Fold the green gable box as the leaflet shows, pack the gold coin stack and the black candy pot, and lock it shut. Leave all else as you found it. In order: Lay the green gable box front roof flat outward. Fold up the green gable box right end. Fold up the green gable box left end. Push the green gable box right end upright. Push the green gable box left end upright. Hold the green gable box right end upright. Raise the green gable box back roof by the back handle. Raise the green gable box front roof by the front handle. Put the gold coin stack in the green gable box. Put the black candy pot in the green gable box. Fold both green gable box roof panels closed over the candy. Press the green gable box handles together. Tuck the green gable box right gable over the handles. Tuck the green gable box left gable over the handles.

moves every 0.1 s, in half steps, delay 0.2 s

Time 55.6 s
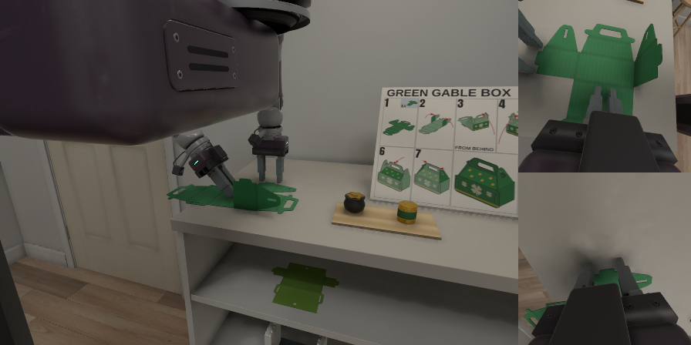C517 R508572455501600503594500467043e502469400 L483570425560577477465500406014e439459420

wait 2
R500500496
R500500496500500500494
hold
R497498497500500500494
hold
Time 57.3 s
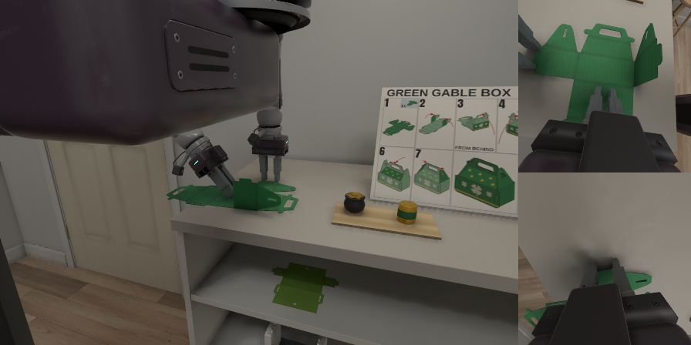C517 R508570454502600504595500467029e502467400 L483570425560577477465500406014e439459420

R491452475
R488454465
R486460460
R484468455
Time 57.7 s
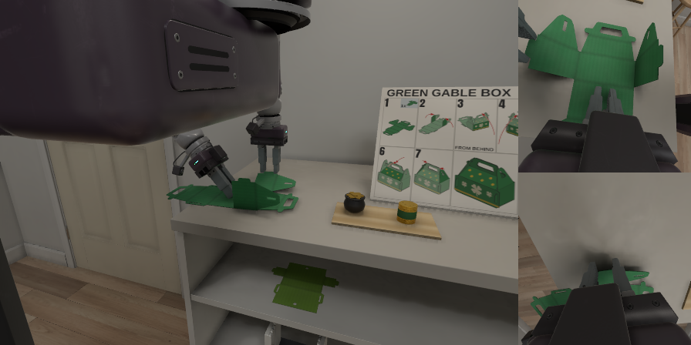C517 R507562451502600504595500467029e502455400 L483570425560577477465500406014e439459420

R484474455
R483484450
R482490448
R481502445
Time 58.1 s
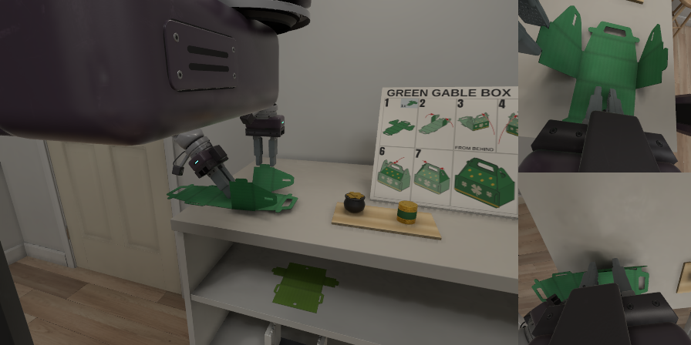C517 R504555442502600504595500467029e500442398 L483570425560577477465500406014e439459420

R480512447
R482522449
R482530454
R484538459
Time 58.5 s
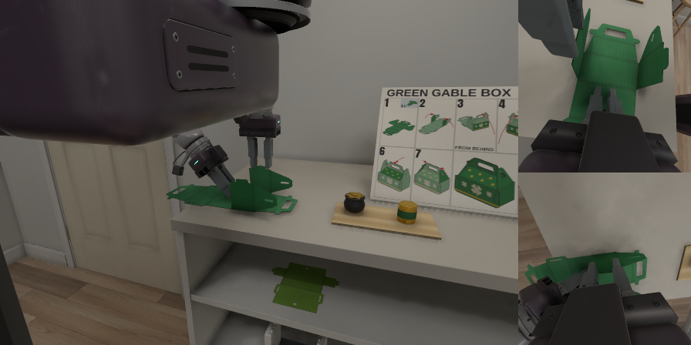C517 R500554432502600504595500467029e498436396 L483570425560577477465500406014e439460420

R487544467
R491550475
R493550480
R498532488 L499498497
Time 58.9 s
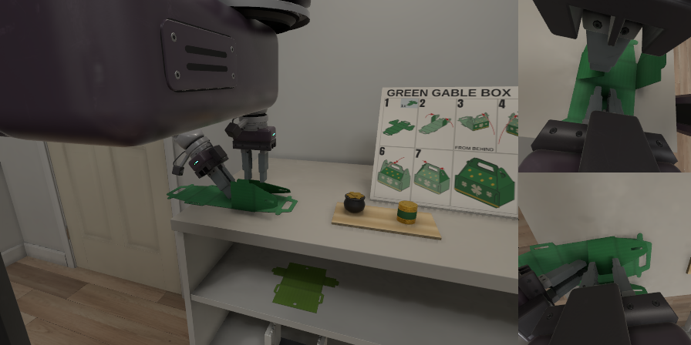C517 R497561423501600503595500468029e496439397 L483570425560577477465500406014e439460420

hold
R501504498
hold
hold
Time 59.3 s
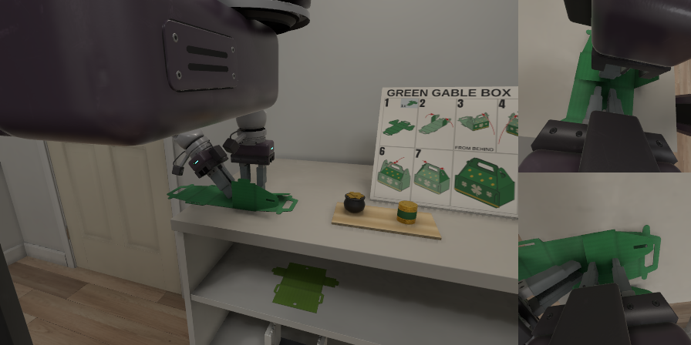C517 R496567420501600503595500468029e495444398 L483570425560577477465500406014e439459420

hold
hold
hold
hold
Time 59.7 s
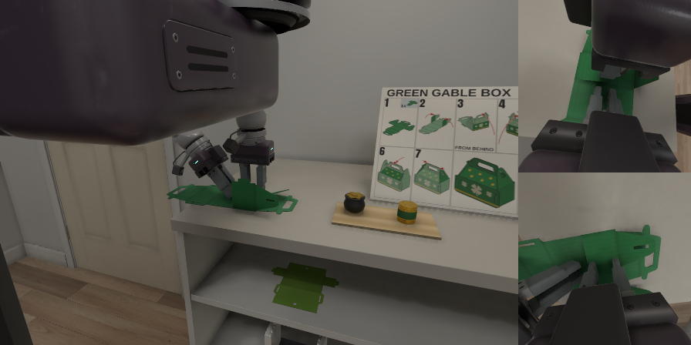C517 R496568420501600503595500468029e495444398 L483570425560577477465500406014e439459420

hold
hold
hold
hold
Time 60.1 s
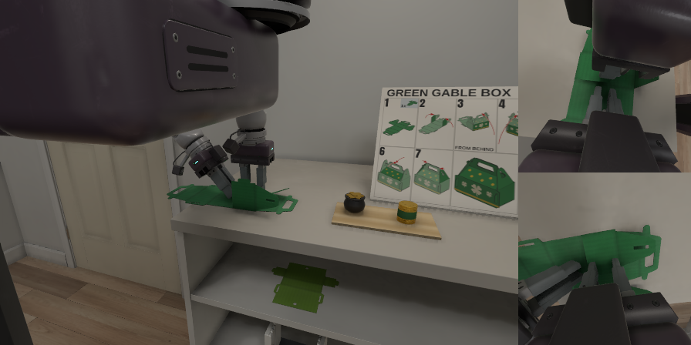C517 R496568420501600503595500468029e495444398 L483570425560577477465500406014e439459420

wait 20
R504474510
R508450523
R513444538
R516452545
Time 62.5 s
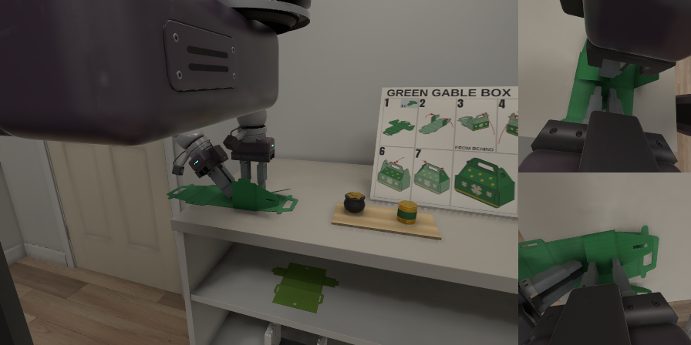C517 R496564421501600503595500468029e495442398 L483570425560577477465500406014e439459420

R517462548
R516474545
R514484536
R509492525
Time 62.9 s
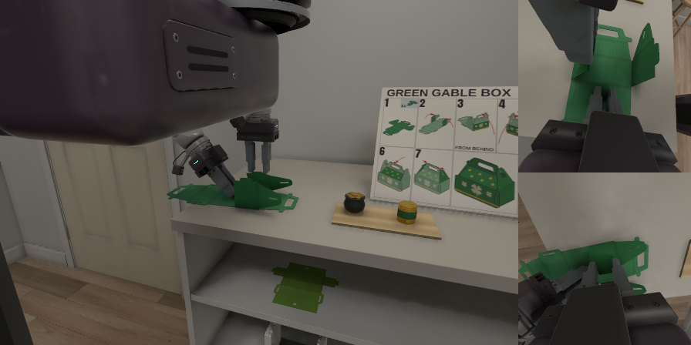C517 R499555431501600503595500468029e497437397 L483570425560577477465500406014e439459420

R506496517
R504498512
R503498508
hold
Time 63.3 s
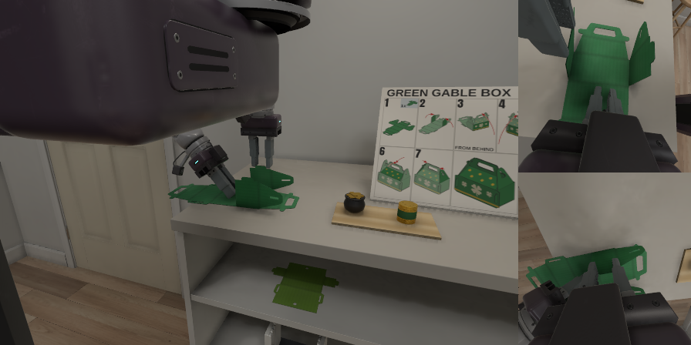C517 R501554436501600503595500467029e499438397 L483570425560577477465500406014e439459420

hold
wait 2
R497498490
R495498485
R496498488
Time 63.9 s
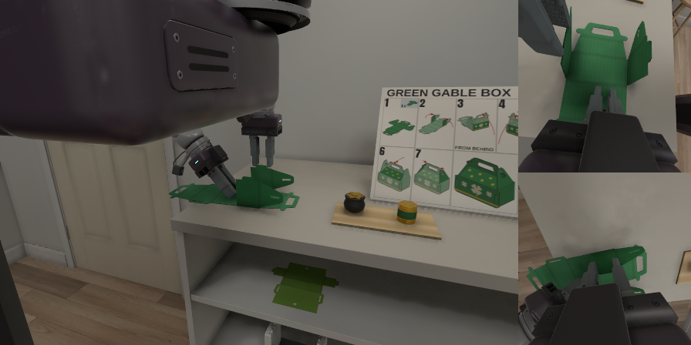C517 R502554437501600503595500467029e499438397 L483570425560577477465500406014e439459420

R498498495
hold
hold
hold
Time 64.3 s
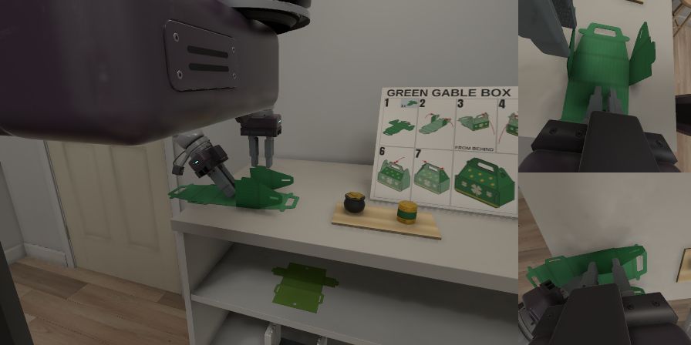C517 R501554435501600503594500467029e499438397 L483570425560577477465500406014e439459420

hold
R497498490
R497498486
R496498488
R498498495
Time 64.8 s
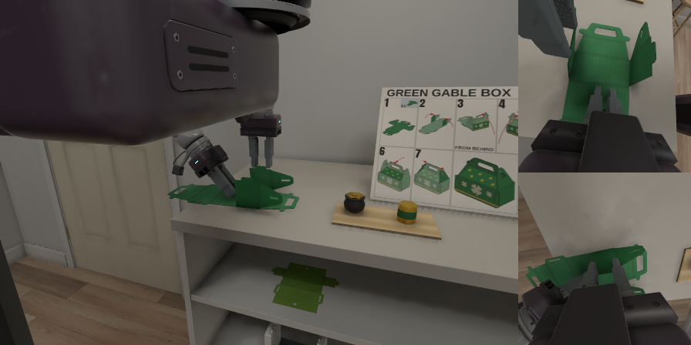C517 R501554435501600503595500467029e499437397 L483570425560577477465500406014e439459420

hold
hold
hold
R497498492
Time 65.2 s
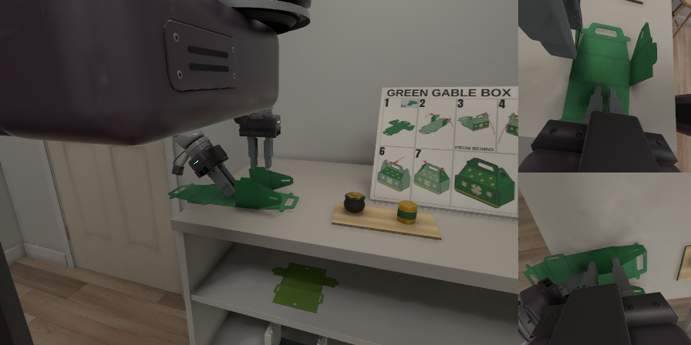C517 R501554434502600503595500467029e498437397 L483570425560577477465500406014e439459420

R495498485
hold
hold
hold
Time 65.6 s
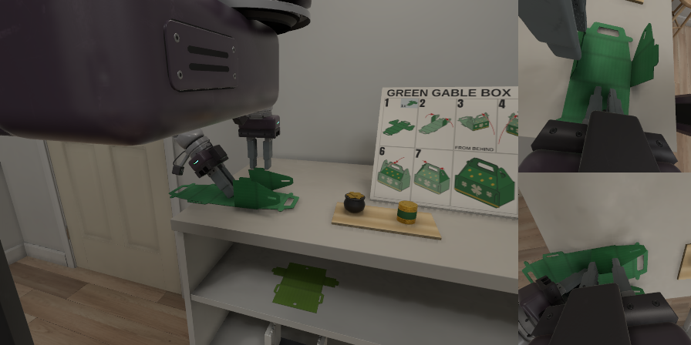C517 R500554432501600503595500467029e498436396 L483570425560577477465500406014e439459420

hold
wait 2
R492494499501500487500
R487490501502500475500
R481490503502498468500
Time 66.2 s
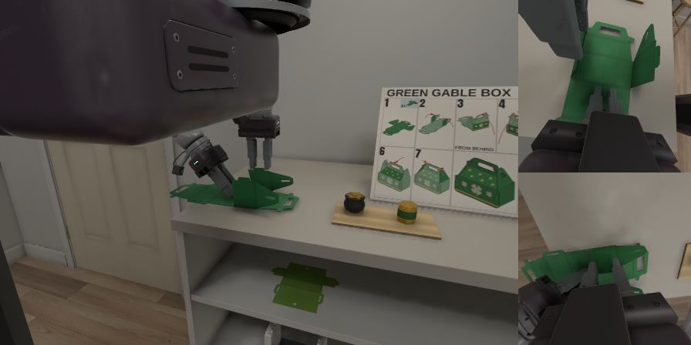C517 R500554432501600503595500467029e498436396 L483570425560577477465500406014e439459420

R481492505503498467500
R481492505503498467500
R481492505503498467500
R481494505499498470500
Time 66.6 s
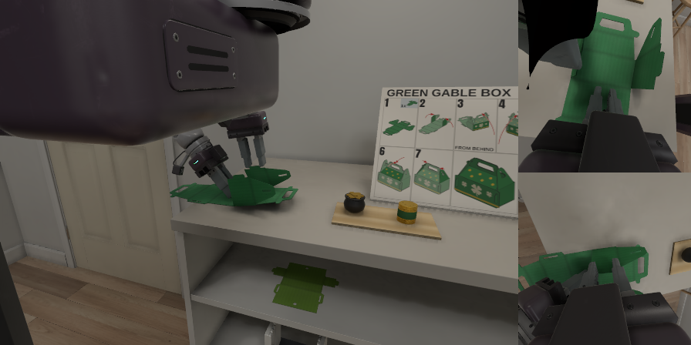C517 R497553433521598504593481468029e488436396 L483570425560577477465500406014e439459420

R483496504495498474494
R491498501
R498500499499500497494
R501498498500500500500
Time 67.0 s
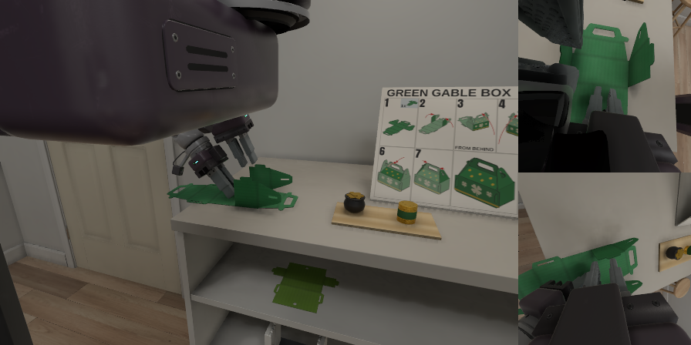C517 R493552434542591504587461470017e477441396 L483570425560577477465500406014e439459420

R501498496500500500497
hold
R501498498500500500497
R502496494500500506540
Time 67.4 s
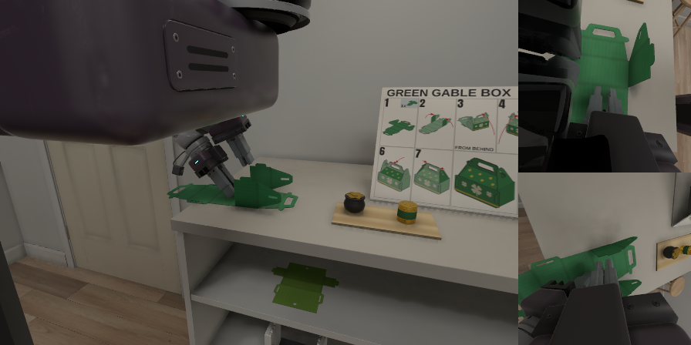C517 R492552434543590503587460470006e476442396 L483570425560577477465500406014e439459420

R508492486500500517540
R513488479498500527540
R514486476498502532513
R514486476498502532500
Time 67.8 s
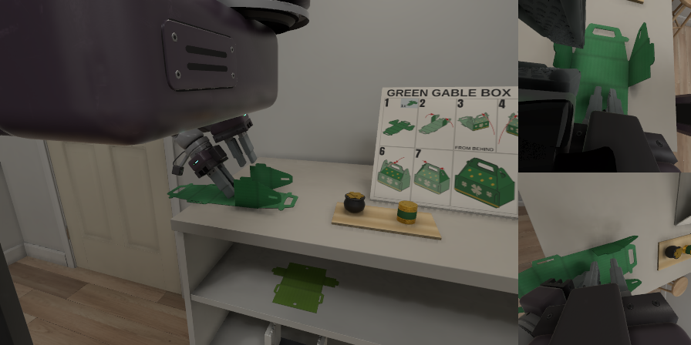C517 R493551433538592503589464470037e479439396 L483570425560577477465500406014e439459420

R514484476497500529500
R512484475497500529500
R512484475498500532500
R505486467498500527500
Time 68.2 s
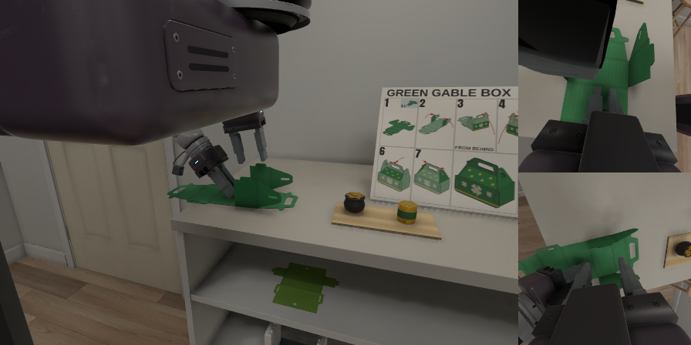C517 R496549429517599501594484470050e489431394 L483570425560577477465500406014e439459420

R487490445
R473496427
R467498420
R472504431
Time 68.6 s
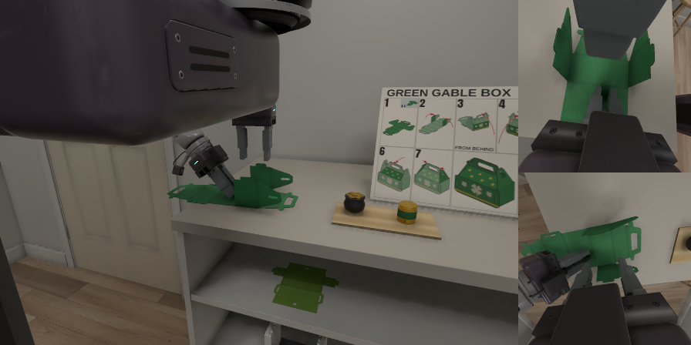C517 R496546421500600500596500470050e496426392 L484570425560577477465500406014e439459420

R482514454
R493518475
hold
R499502497
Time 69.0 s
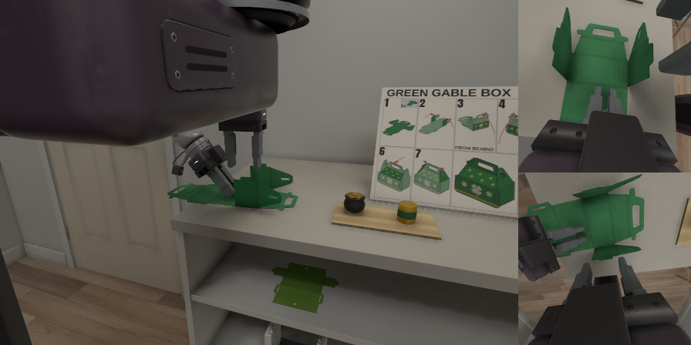C517 R491547408500600500596500470050e492423390 L483570425560577477465500406014e439459420

hold
R499498497
hold
hold
hold
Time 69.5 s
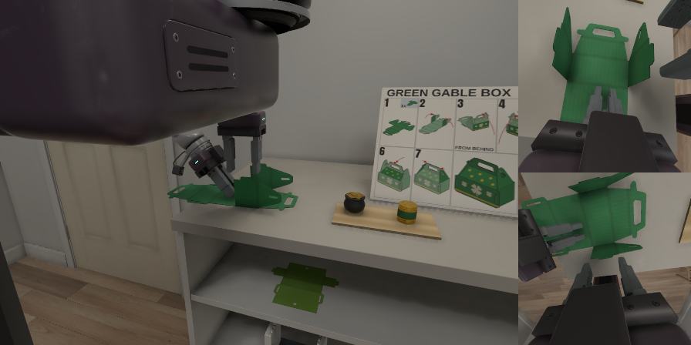C517 R490549407500600500596500470050e491424390 L483570425560577477465500406014e439459420

hold
hold
R501500498
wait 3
R501508498502500501494
R501518498
R501522498500500500495
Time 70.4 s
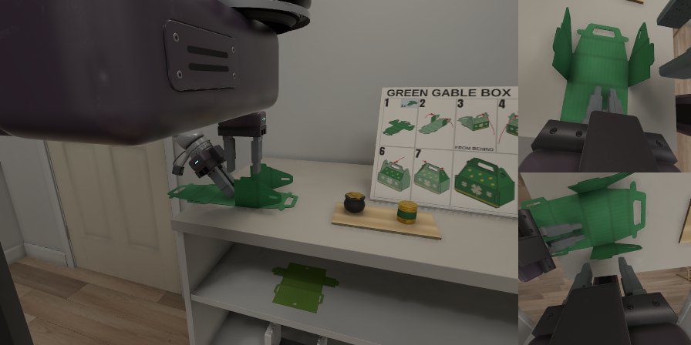C517 R491549407500600500596500470050e491424390 L483570425560577477465500406014e439459420

R501522498
hold
R499504497
hold
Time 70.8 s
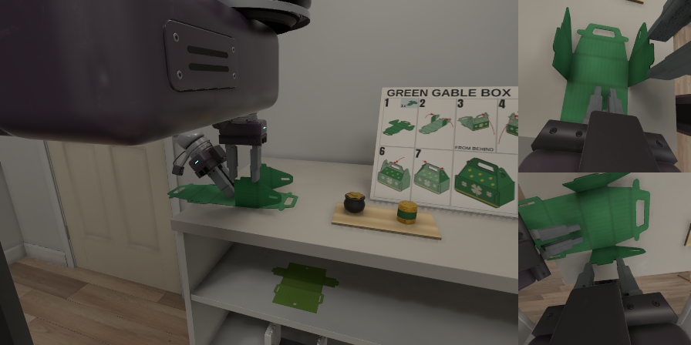C517 R491554407500600500596500470043e492428392 L483570425560577477465500406014e439459420

R499498497500500500494
R501498498
R501498498500500500494
hold
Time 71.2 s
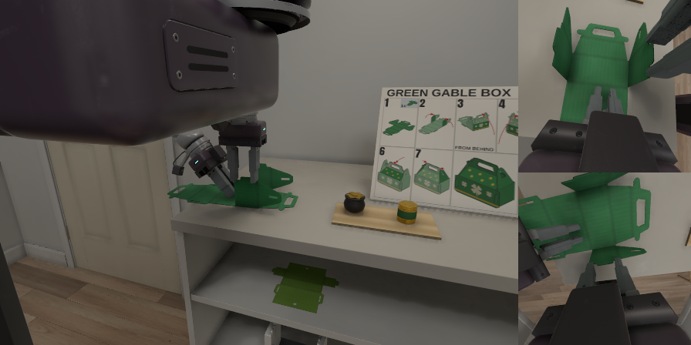C517 R491554407500600500596500470037e491429393 L483570425560577477465500406014e439459420

R499498497500500500494
hold
hold
hold
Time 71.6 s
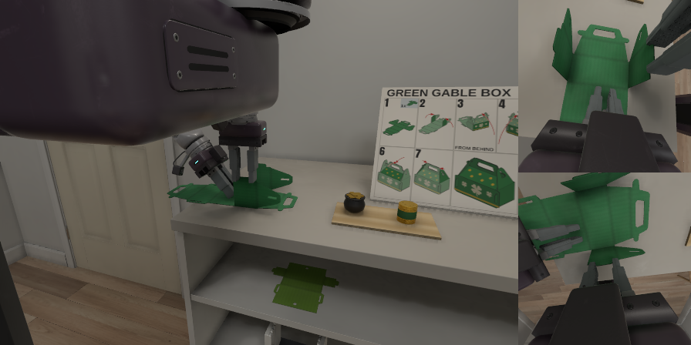C517 R491554407500600500596500470029e492429393 L483570425560577477465500406014e439459420

R502498501500500500494
R501498503
hold
hold
hold
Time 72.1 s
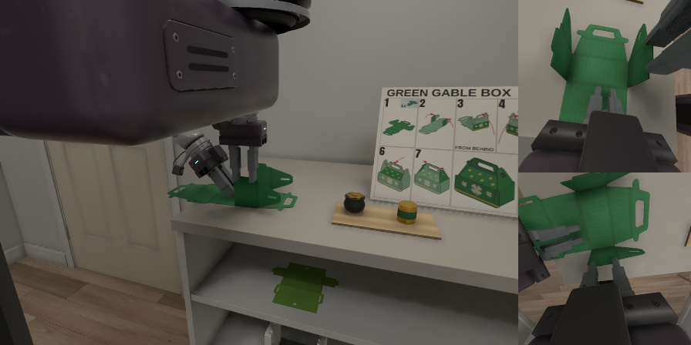C517 R491554407500600499596500470029e492429393 L483570425560577477465500406014e439459420

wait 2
L501502498
L499504497
L499504497
hold
R502498501497500501500
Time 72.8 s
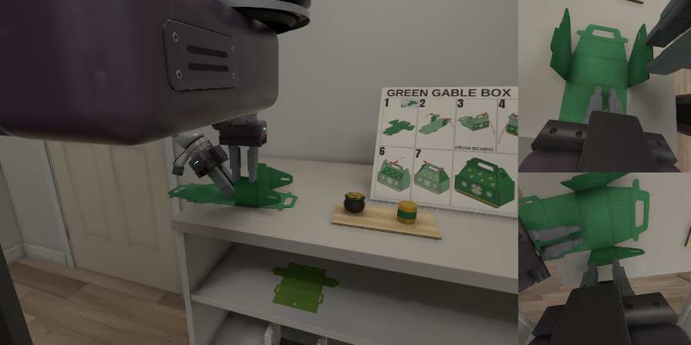C517 R491554407500600500596500470029e492429393 L483570425560576477465500406014e439460420

R501498503496500500500
R501498503497500501500
hold
hold
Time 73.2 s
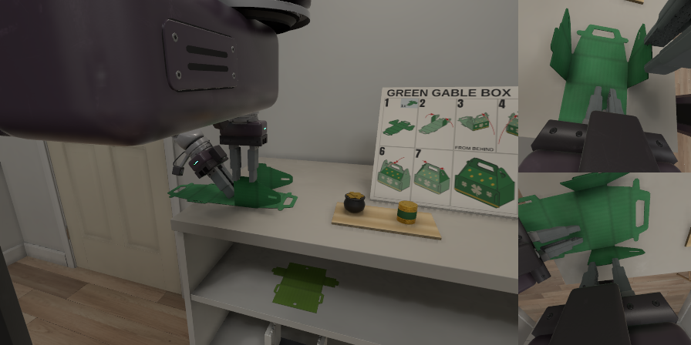C517 R491554408499600497596500470029e492429393 L483570425560576477465500406014e439460420

hold
hold
R501498498500500500514
hold
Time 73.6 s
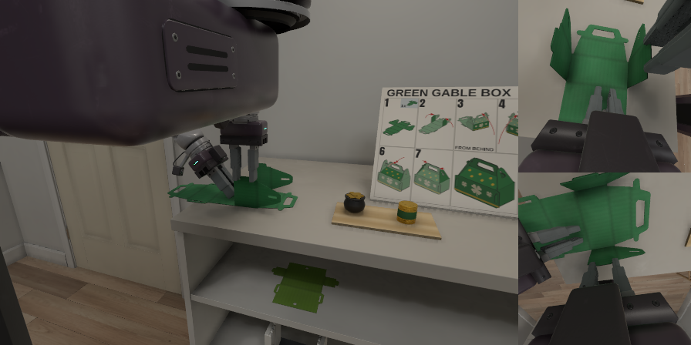C517 R491554408499600497596500470029e492429393 L483570425561576477465500406014e439460420

hold
hold
R498492499
R498478499
R505466515503500499507
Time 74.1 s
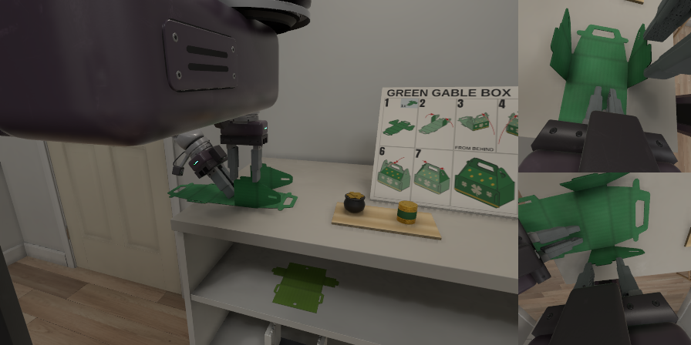C517 R491554408499600497596500470043e492429393 L483570425560576477465500406014e439460420

R516462545
R525468572504502500500
R528482587505502498500
R529492594505502498500
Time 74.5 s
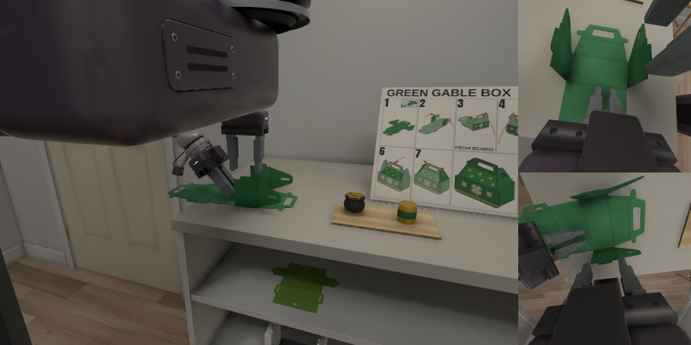C517 R492548412499600498595500470050e493425391 L483570425561576477465500406014e439460420

R530496596505502498500
R526504580
R518516552505500498500
R508518527
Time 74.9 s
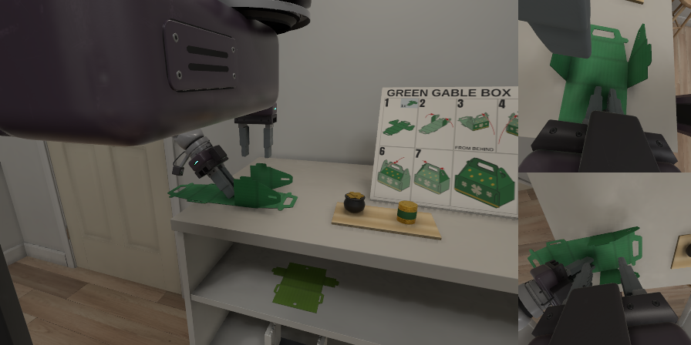C517 R499546432500600501595500469050e497430394 L483570425560576477465500406014e439460420

R501510507
hold
R499500497
hold
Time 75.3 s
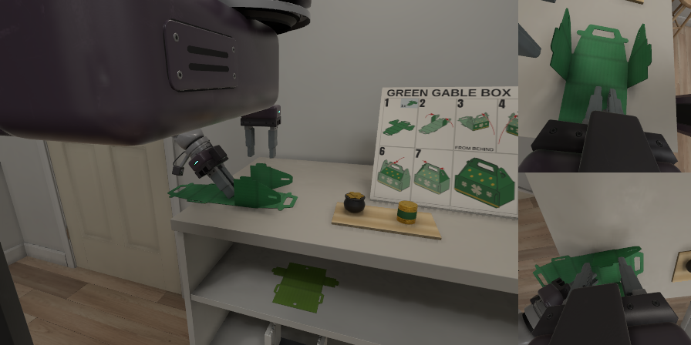C517 R501549440501600503595500469050e499436396 L483570425560576477465500406014e439460420

hold
hold
R498508499500500500493
R498520499
R498524499
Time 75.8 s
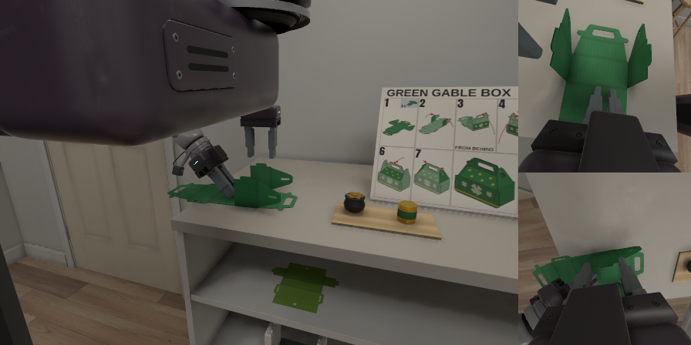C517 R501549440501600503595500469050e498436396 L483570425560576477465500406014e439460420

R498522499
R498514499
hold
hold
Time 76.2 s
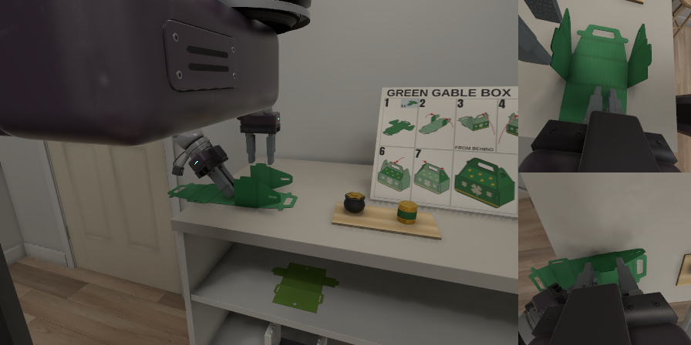C517 R501554440501600503595500469043e498440397 L483570425560576477465500406014e439460420

R501498498500500500494
hold
R500498500500500500494
hold
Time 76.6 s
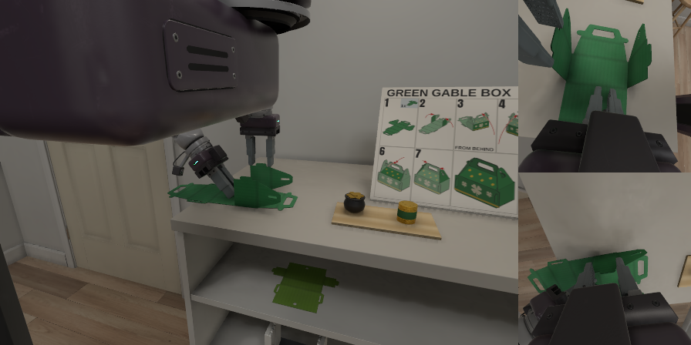C517 R501554440501600503595500469037e498441398 L483570425560576477465500406014e439460420

R499500497500500500494
R499500497
hold
hold
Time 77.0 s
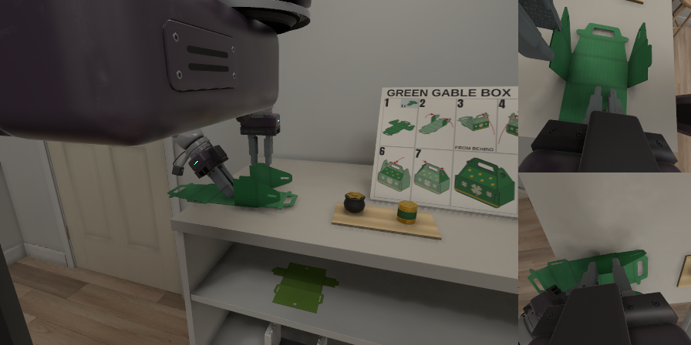C517 R501554440502600503595500469029e498441398 L483570425560576477465500406014e439460420

R500500500497500503494
R499500502494500504500
hold
hold
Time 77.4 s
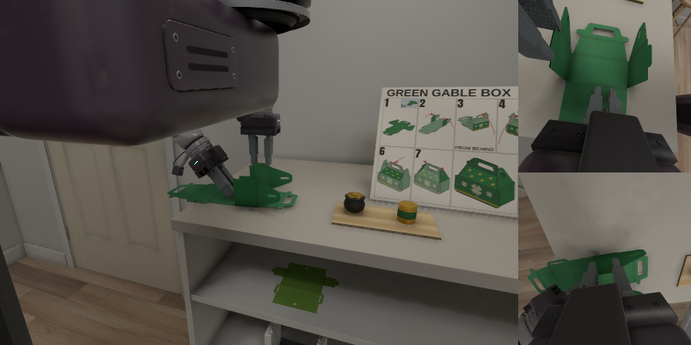C517 R501554440500600501595500469029e499441398 L483570425560576477465500406014e439460420

hold
hold
hold
R495498502497500492500
R490496504493500484500
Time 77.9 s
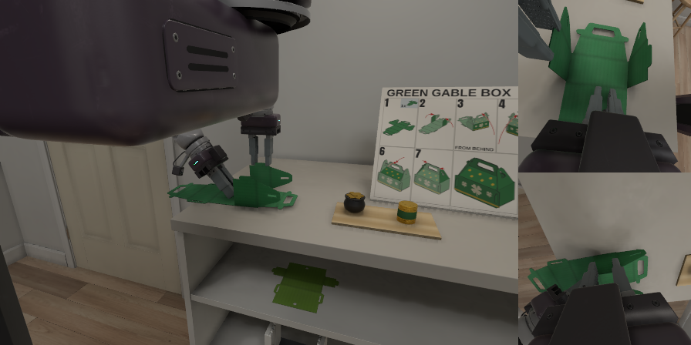C517 R501554440500600500595500469029e499442398 L483570425560576477465500406014e439460420

R484496507491500479500
R481496505492500477500
R481496505493500475500
R479496504493500475500
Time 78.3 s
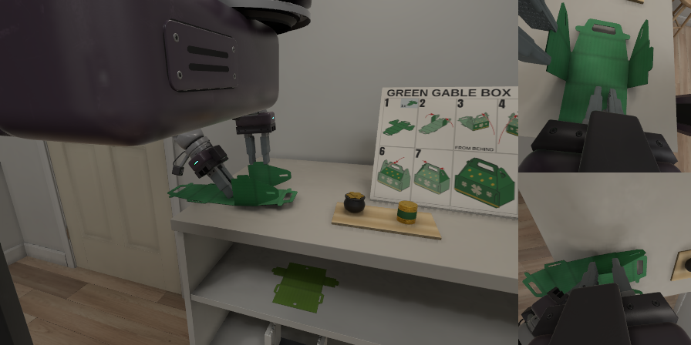C517 R499554441511599495594488469029e494444399 L483570425560577477465500406014e439460420

R481498505493500475500
R482500501494500478500
R490500498496500488500
hold
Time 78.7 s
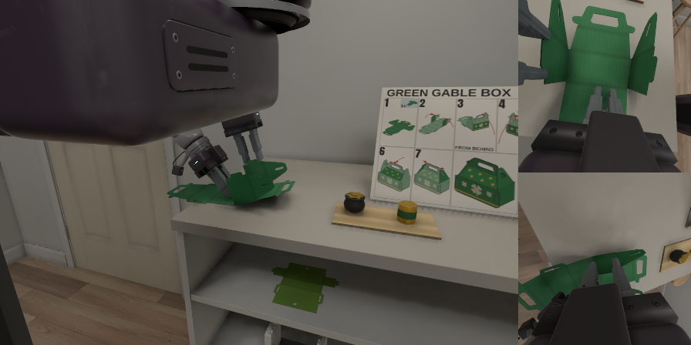C517 R495553442530595489590468471029e484451399 L483570425560577477465500406014e439460420

hold
hold
hold
hold
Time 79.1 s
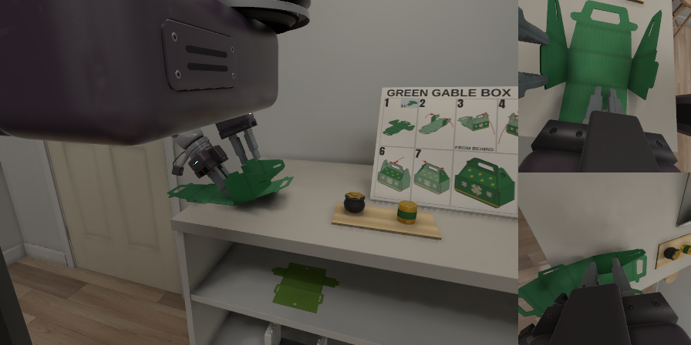C517 R494553443536592487588462471029e482453399 L483570425560576477465500406014e439460420

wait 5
R501500498501500503500
R507502499506500513500
R515502495509500525500
R520504493511502532500
R520504493508502529500
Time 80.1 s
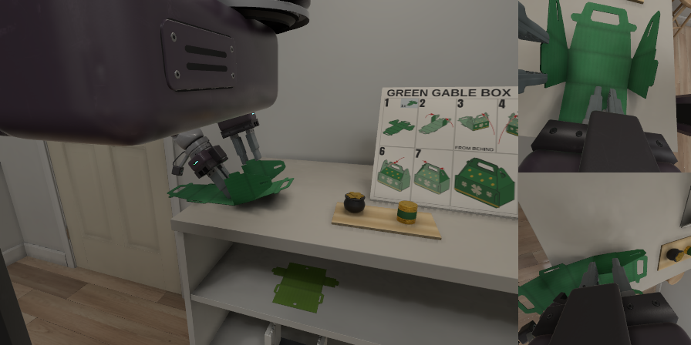C517 R495553442530595490590468471029e483452399 L483570425560576477465500406014e439460420

R513502494504502517500
hold
R501500498501500498500
R501500498
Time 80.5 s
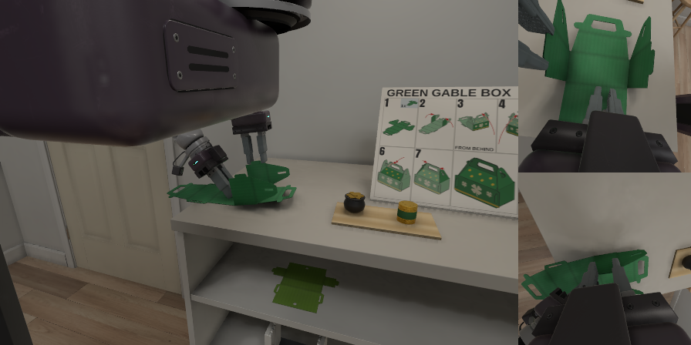C517 R498553441513599494594486469029e492445399 L483570425560576477465500406014e439460420

hold
hold
R503500499500500500514
hold
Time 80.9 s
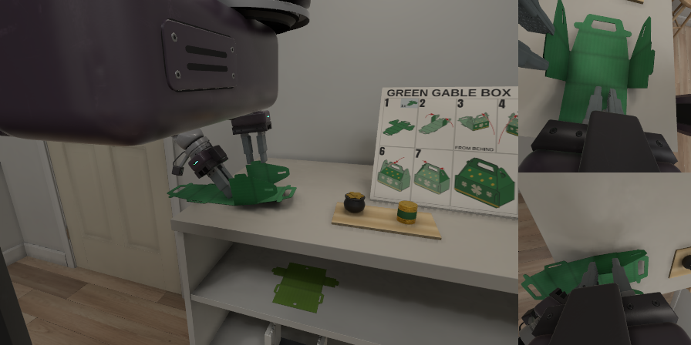C517 R498553441513599495594486469029e492445399 L483570425560576477465500406014e439460420

hold
hold
R499490497
R496476499
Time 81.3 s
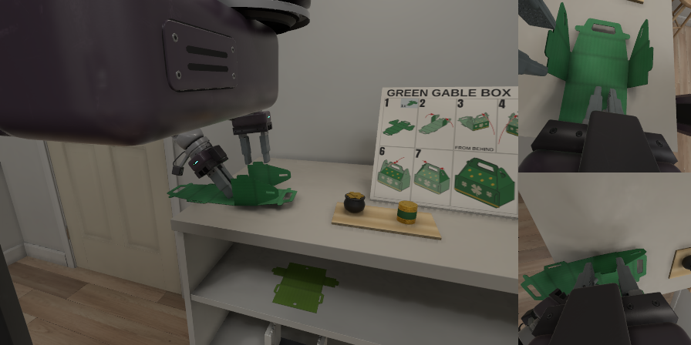C517 R498554442513599494594486469043e492445399 L483570425560576477465500406014e439460420

R496464483500500500507
R495456453502500501500
R488462422501500503500
R479476403501500503500
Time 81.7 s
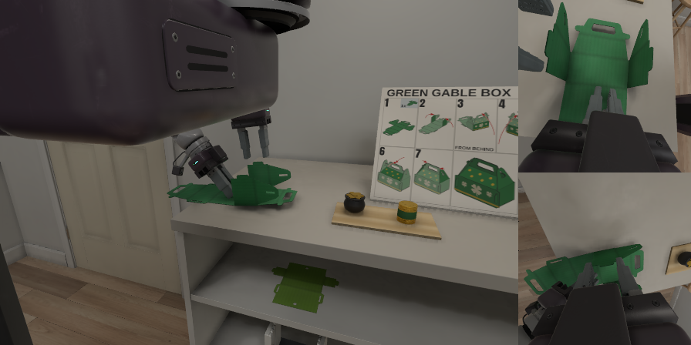C517 R498548439513599495594486469050e492441398 L483570425560576477465500406014e439460420

R471490396501500503500
R465498393500500504500
R469508412
R472520446499500502500
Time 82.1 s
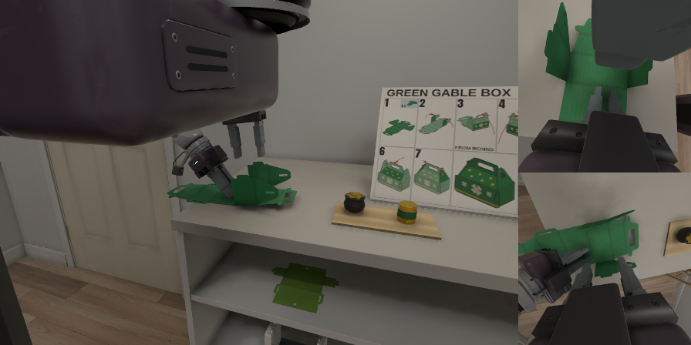C517 R493544419511599497594488469050e490426391 L483570425560576477465500406014e439460420

R480522475499500502500
R491512490
hold
hold
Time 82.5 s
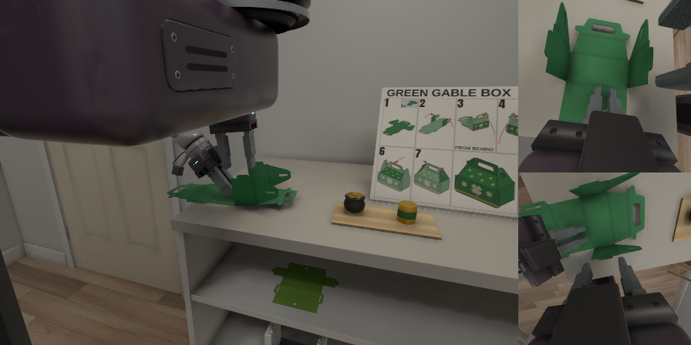C517 R488548409510599497595490469050e485424389 L483570425560576477465500406014e439460420

R500510494500500500493
R500522494
R499528493
R499526493
